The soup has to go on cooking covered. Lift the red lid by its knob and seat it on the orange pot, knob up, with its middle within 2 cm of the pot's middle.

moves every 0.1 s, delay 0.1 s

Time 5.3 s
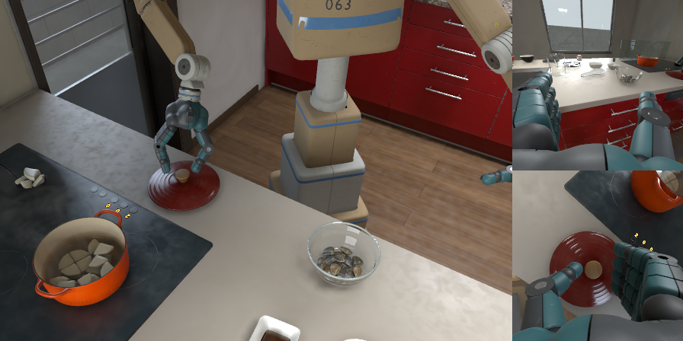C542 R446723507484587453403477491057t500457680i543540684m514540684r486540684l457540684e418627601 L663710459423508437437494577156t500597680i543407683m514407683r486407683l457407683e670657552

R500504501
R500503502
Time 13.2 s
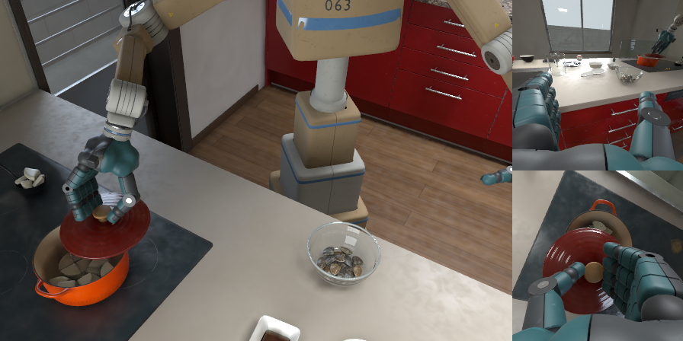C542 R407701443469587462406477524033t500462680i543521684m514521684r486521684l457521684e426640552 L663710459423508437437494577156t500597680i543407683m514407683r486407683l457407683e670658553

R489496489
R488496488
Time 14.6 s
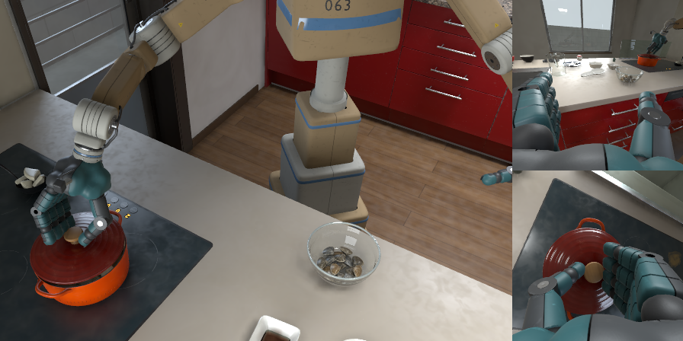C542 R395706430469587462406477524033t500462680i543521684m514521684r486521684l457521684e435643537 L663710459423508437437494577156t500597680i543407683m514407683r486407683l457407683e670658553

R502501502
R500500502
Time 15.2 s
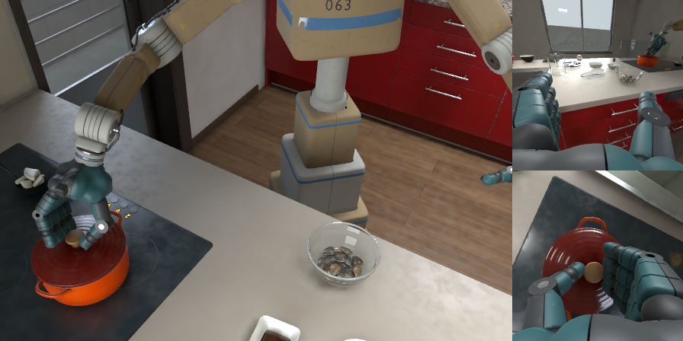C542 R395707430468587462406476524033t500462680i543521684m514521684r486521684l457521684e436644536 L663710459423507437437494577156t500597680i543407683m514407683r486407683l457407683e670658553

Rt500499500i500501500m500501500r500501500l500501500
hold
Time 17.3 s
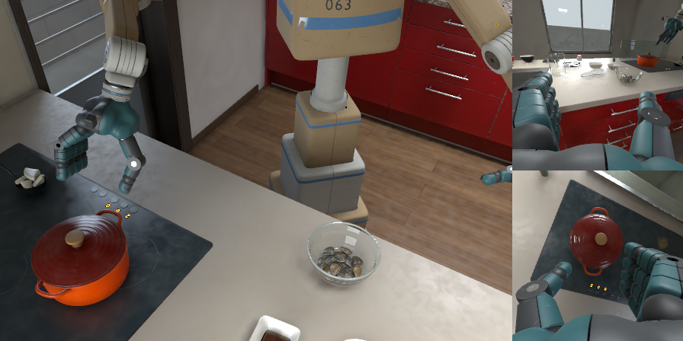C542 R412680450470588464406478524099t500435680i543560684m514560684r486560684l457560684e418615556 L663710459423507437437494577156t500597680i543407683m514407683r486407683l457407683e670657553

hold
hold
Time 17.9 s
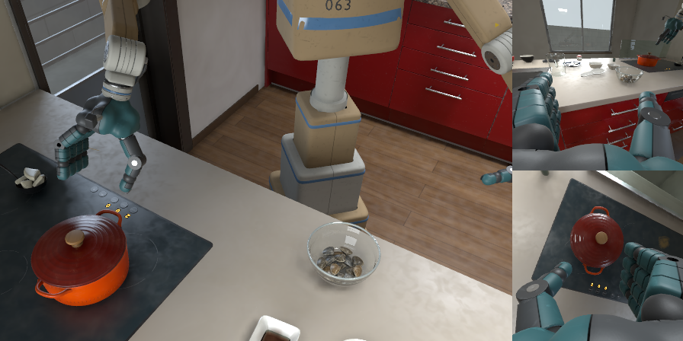C542 R412680450470589464405478524098t500436680i543560684m514560684r486560684l457560684e418615556 L663710459423507437437494577156t500597680i543407683m514407683r486407683l457407683e670658553

R500497503
hold
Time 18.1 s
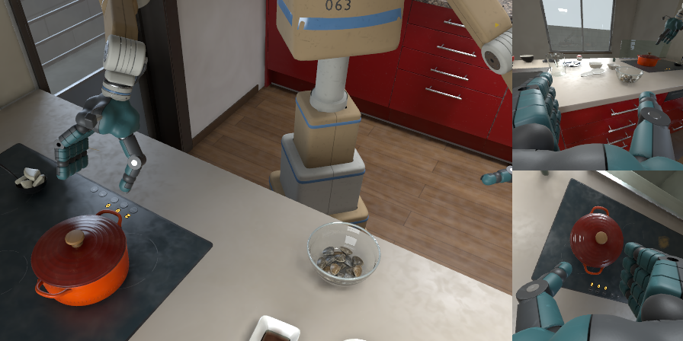C542 R412680450470589464405478524098t500436680i543560684m514560684r486560684l457560684e418615556 L663710459423507437437494577156t500597680i543407683m514407683r486407683l457407683e670658553

hold
hold
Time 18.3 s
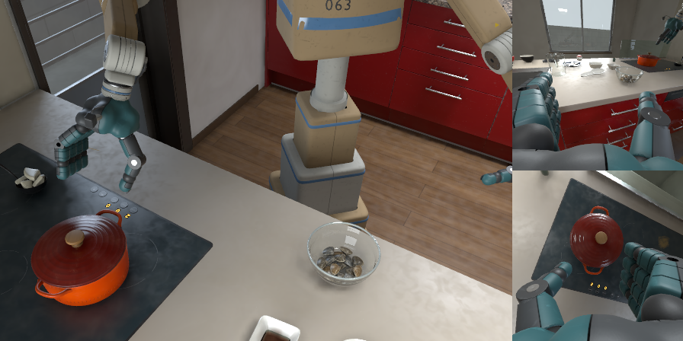C542 R412680450470589464405478524098t500436680i543560684m514560684r486560684l457560684e418614556 L663710459423507437437494577156t500597680i543407683m514407683r486407683l457407683e670658553

hold
hold
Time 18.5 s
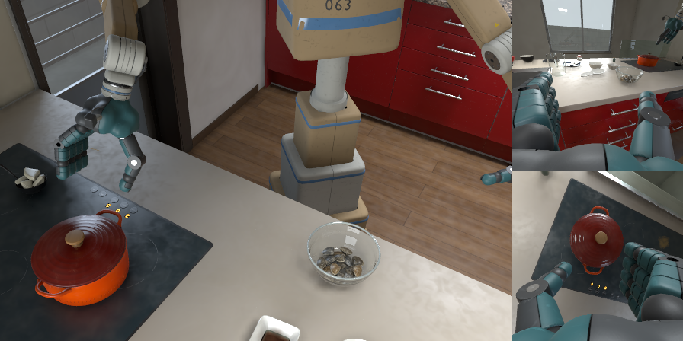C542 R412680450470589464405478524098t500436680i543560684m514560684r486560684l457560684e418614556 L663710459423508437437494577156t500597680i543407683m514407683r486407683l457407683e670658553

hold
hold
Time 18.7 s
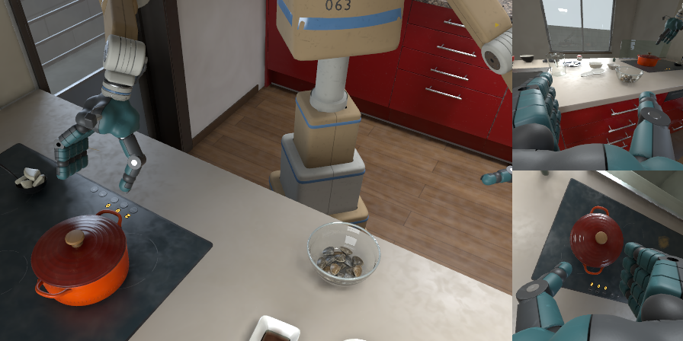C542 R412680450470589464405478524098t500436680i543560684m514560684r486560684l457560684e418615556 L663710459423508437437494577156t500597680i543407683m514407683r486407683l457407683e670658553

hold
hold
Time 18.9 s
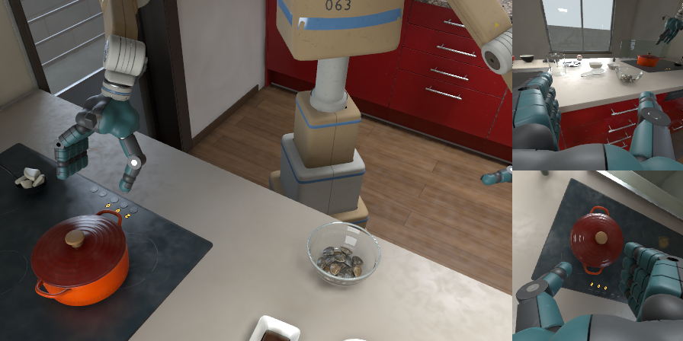C542 R412680450470589464405478524098t500436680i543560684m514560684r486560684l457560684e418615556 L663710459423508437437494577156t500597680i543407683m514407683r486407683l457407683e670658553

done
